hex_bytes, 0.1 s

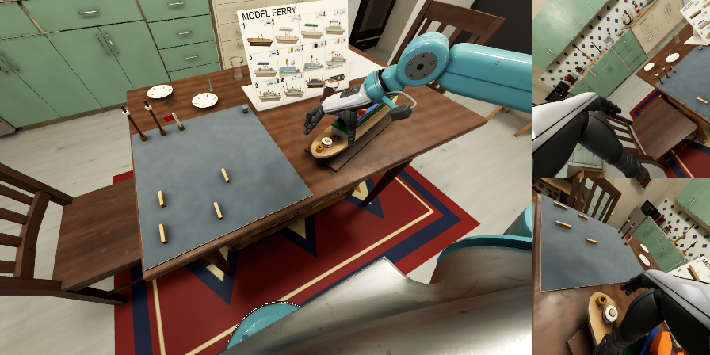R 165 339 379, 1 100 -1, -89 1 46, 96, tips 15 -12 123, 24 105 125, 7 106 125. L -464 39 15, 0 100 0, 43 0 -90, 96, tips 15 12 123, 21 -106 124, 4 -106 125. Base. Head -26 54. Camera 439, 0 81 58, 100 0 0

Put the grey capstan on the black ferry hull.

7EC8437658008008001CB7FF83E7FF8007BF8008007D7800800800800800800800000800800800800800800800800800800800800800800
